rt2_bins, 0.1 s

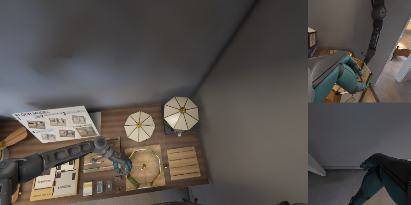R -157 -222 627, 22 31 -93, -50 -78 -38, 96, tips 15 -12 123, 21 106 124, 4 106 125, -13 107 122. L 123 178 922, -77 -5 -63, 3 99 -12, 17, tips 15 -31 124, 21 -63 125, 4 -63 125, -12 -63 121. Base. Head -7 69. Camera 216 -7 1740, 36 -4 -93, -12 -99 0

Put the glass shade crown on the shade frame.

0 128 128 128 128 128 128 0 128 128 128 128 128 128 128 128 128 128 128 128 128 128 128 128 128 128 208 128 129 129 128 126 129 128 130 127 128 128 128 128 128 128 128 128
